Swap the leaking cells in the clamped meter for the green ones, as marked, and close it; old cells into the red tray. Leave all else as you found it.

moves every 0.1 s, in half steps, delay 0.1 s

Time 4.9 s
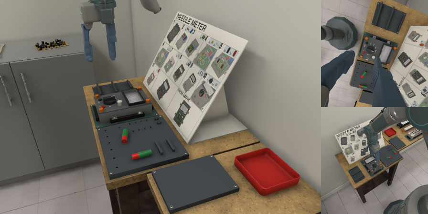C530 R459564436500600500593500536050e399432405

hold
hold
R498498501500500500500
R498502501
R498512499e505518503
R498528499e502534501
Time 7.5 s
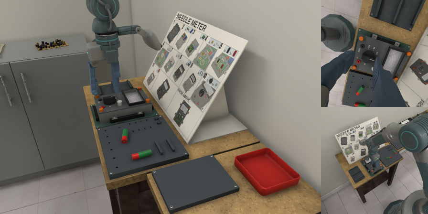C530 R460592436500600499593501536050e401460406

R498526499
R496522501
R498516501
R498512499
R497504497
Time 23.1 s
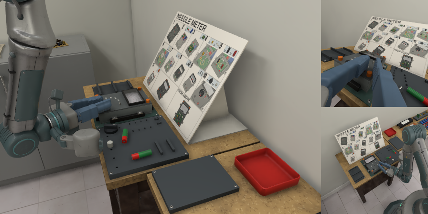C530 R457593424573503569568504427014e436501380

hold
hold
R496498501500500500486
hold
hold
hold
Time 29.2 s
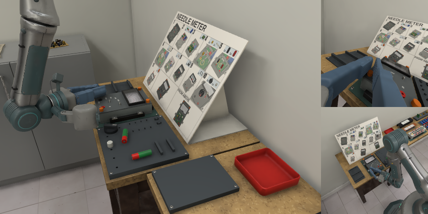C530 R449592446570509571571499430006e428496410

R498498501
hold
hold
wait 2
R498502501
R498506501
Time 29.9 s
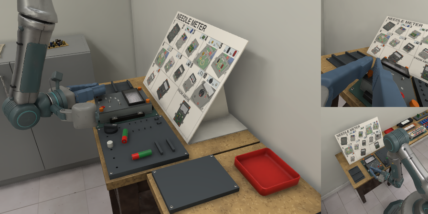C530 R449592446570510571571499430006e428496410

R498506501
R498504499499500498510
R498500499499500498508
hold
hold
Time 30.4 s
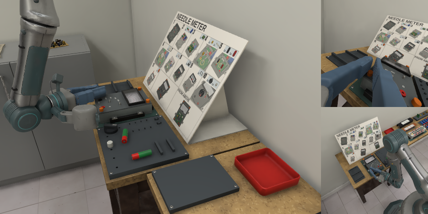C530 R449593446570509571571498430016e429498410

hold
R499492498
R504484499
R518476505497498505500
R535472513492498508500
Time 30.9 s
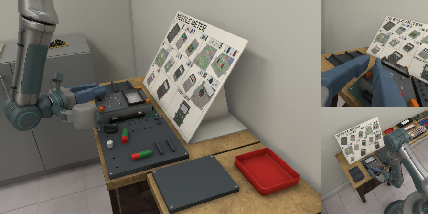C530 R451591447569511571572499430014e428494409

R560472523489496511500
R577478530488496510500
R593488534488498510500
R595500536489498511500
R590510533487498512500
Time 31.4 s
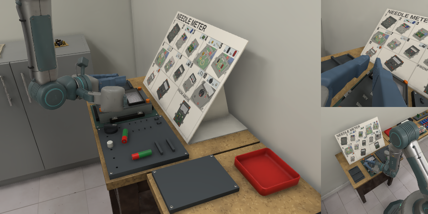C530 R473588455566524572574499433014e420479405

R576518526489498511500
R555524520490498509500
R535528513491498507500
R516520506495500504500
hold
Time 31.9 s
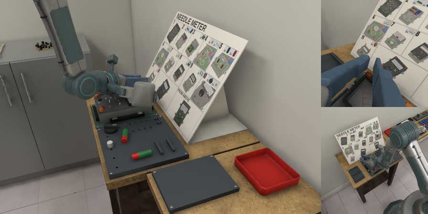C530 R484594459563532571575499434014e421481406

hold
hold
hold
R498504501
R498510501
R496510501
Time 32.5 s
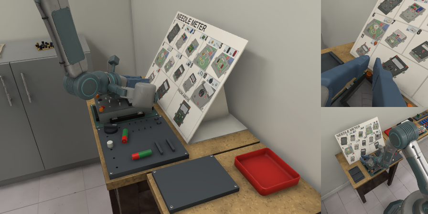C530 R483595459563533570575499434014e422482406

R494504502
hold
hold
R496498501500500500486
hold
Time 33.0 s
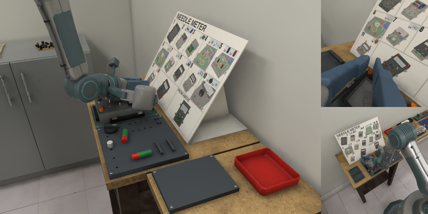C530 R483596460563532570575499434014e422483406

hold
hold
hold
R496498499
R496494499
R496490499
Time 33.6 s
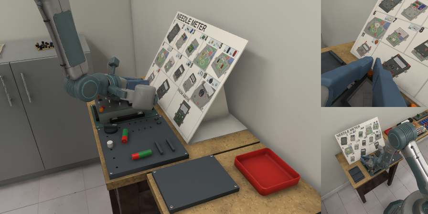C530 R483596460563532570575499434005e422482407

R496488499
R496486499
R496484499
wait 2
R496482499
R496480499
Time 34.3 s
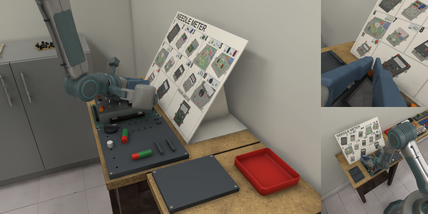C530 R483595460563532570575499434005e421481406

hold
R500498500
hold
hold
hold
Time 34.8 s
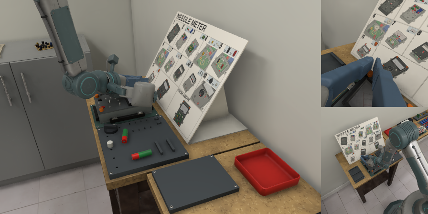C530 R483593460563533570575499434005e421480406

hold
R498504501
R498510501
R498510501
R498506499500500500510
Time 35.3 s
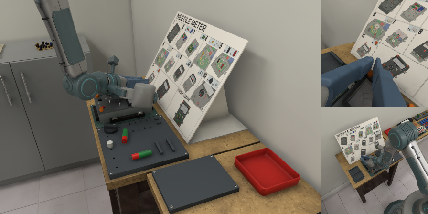C530 R483595460563532571575499434005e422482406

R495502497498498501508
hold
R498500499500500500500
R498496501
R500490500
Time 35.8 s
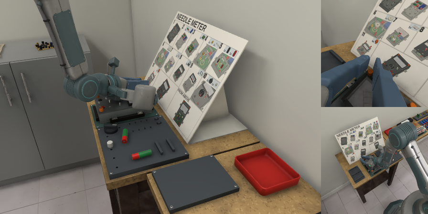C530 R483596460563533571575499434014e422482406

R501482496
R505470482503506503500
R509464466506512507500
R519464443508514506500
R528476422508516506500
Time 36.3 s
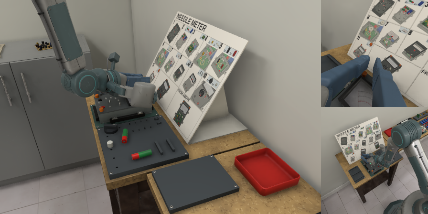C530 R485589453566532568571503429014e420477402

R532494414508516508500
R528512422507514509500
R519528443505512505500
R511532464505510503500
R502522485502506501500
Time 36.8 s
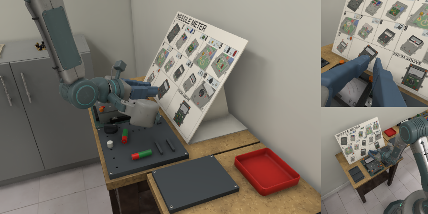C530 R492593437571532562562512422014e424480392

hold
hold
R498496501
hold
R498500501
R498506501
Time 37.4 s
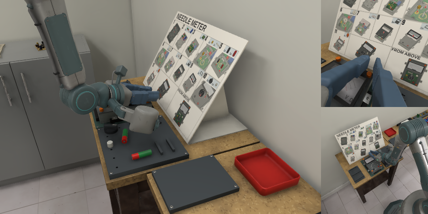C530 R492594436572532561561512422014e425481392

R496508501
R497506503
hold
R497498503
R497498503500500500486
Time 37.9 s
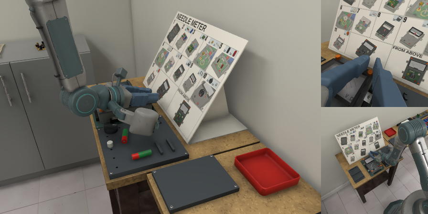C530 R492596436572532561561512422014e426482393

hold
hold
R498498501
hold
R498494501
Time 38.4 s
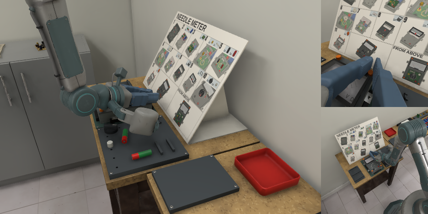C530 R492596437572533561561512422006e426482393

R498490501
R498488501
R498484501
R498482501
R496490499
hold
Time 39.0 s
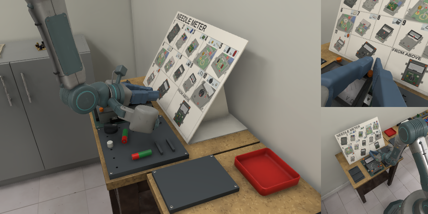C530 R492594437572532561561512422005e425480393

hold
R498502501
R498506501
R498506501
R496506501500500500510
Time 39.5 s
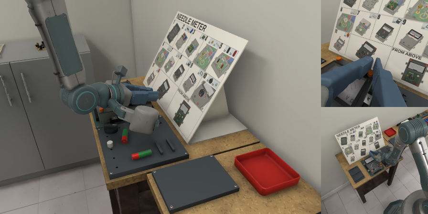C530 R492595437572532561561512422005e425482393

R496500501500500500508
hold
hold
hold
R498492499
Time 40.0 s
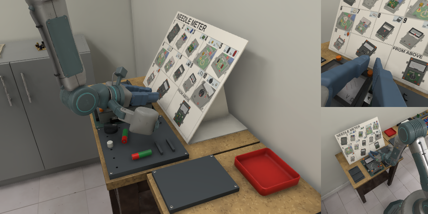C530 R492595437572533561561512422014e425482393

R499486498498498501500
R499484498488490501500
R496486501476482503540
R495486504469476502540
R491488507470474504540
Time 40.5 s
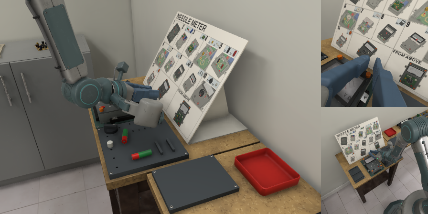C530 R492593437563543564571501429020e421476390

R489488505470474504540
R487488506470476504530
R487488506470476504500
R486490508470476504500
R488492508470474504500
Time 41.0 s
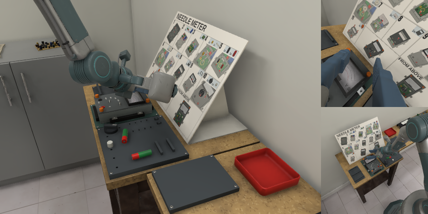C530 R489591438549560563583489446060e415468389

R486494508470474504500
R486494508469476502500
R484494509469476502500
R484494509468476505500
R484498509468476505500
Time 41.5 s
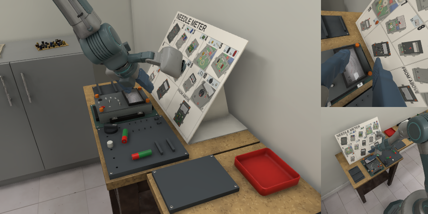C530 R486590440532579552594480472060e410463392

R486498508470474504500
R484500509470474504500
R483500507469474502500
R484502509469476502500
R483502507470476504500
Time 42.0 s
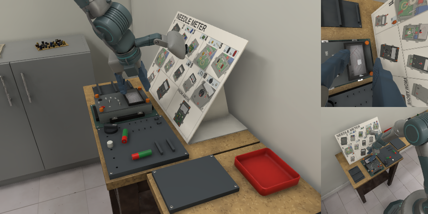C530 R483591442521590538598478497060e408463398

R485506506468476505500
R485508504468474503500
R487508506468474503500
R489508505470474504500
R492508502470476504500
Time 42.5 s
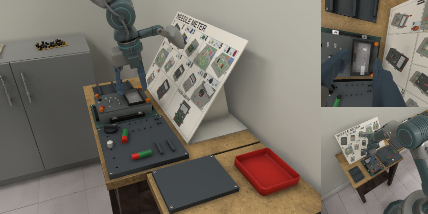C530 R480593443511598514595485526060e408465405

R494506500476480503500
R494504500482486501500
R496502499490492501500
hold
hold
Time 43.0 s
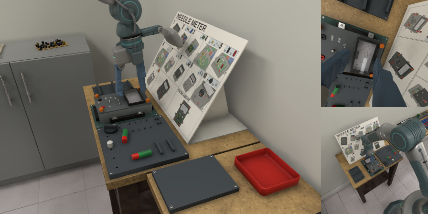C530 R480594443510599503593490536060e409468409

hold
R498506501
R499516498
R499520498
R498514499
R496506499
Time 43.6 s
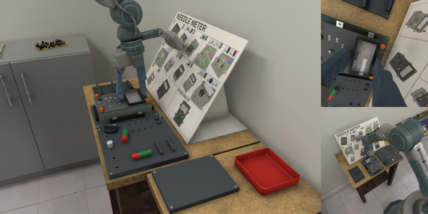C530 R480598443510599503593490536060e410470410

hold
R496498499
R496496499499500498490
hold
hold
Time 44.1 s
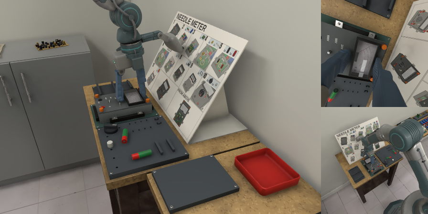C530 R479598443510599503593489536056e410469410

hold
hold
R498496501
R498492501502500499497
R498484499502500499497
R499478498500500500497
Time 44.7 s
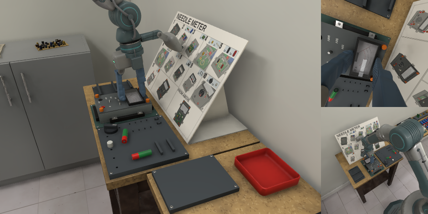C530 R479598443511599504593489536052e409469410

R498474499
R498474501
R498480501
hold
hold
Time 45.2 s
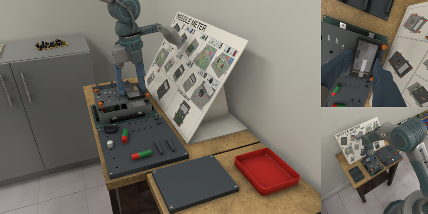C530 R479593443511599503593489536052e407467409

R498498499
hold
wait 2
R489492520
R480488541
R469488567
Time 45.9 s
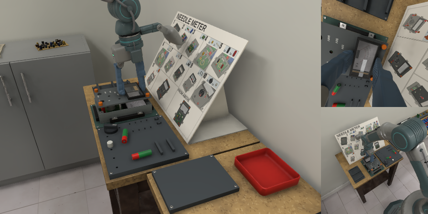C530 R478592447510599503593489536052e406466411

R462492579
R457500591
R456506595
R456516595
R459522590
